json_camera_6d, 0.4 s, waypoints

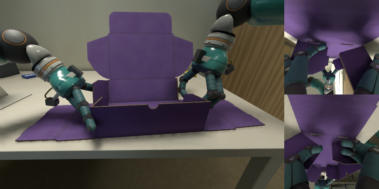R 133 20 340, -32 90 30, 29 40 -87, 42, tips 0 -29 129, 12 29 130, -12 29 130. L -101 40 335, 72 62 31, -8 -37 93, 126, tips 0 108 122, 12 -21 146, -12 -108 124. Base. Head 0 24. Camera 198, 0 -91 -41
{"right": {"position": [0.133, 0.020, 0.340], "rotation": [0.903, 0.193, 0.385, 0.287, 0.396, -0.872], "gripper": 0.042, "thumb": [0.000, -0.029, 0.129], "index": [0.012, 0.029, 0.130], "middle": [-0.012, 0.029, 0.130]}, "left": {"position": [-0.101, 0.040, 0.335], "rotation": [-0.686, 0.694, 0.216, -0.080, -0.368, 0.927], "gripper": 0.126, "thumb": [0.000, 0.108, 0.122], "index": [0.012, -0.021, 0.146], "middle": [-0.012, -0.108, 0.124]}, "base": [0.000, 0.000, 0.000], "head": [0.000, 0.420]}

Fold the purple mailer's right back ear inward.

{"right": {"position": [0.120, 0.023, 0.339], "rotation": [0.902, 0.194, 0.386, 0.288, 0.395, -0.872], "gripper": 0.042, "thumb": [0.000, -0.030, 0.129], "index": [0.012, 0.030, 0.131], "middle": [-0.012, 0.029, 0.131]}, "left": {"position": [-0.103, 0.053, 0.341], "rotation": [-0.699, 0.684, 0.210, -0.095, -0.380, 0.920], "gripper": 0.126, "thumb": [0.000, 0.108, 0.122], "index": [0.012, -0.019, 0.147], "middle": [-0.012, -0.107, 0.124]}, "base": [0.000, 0.000, 0.000], "head": [-0.001, 0.420]}
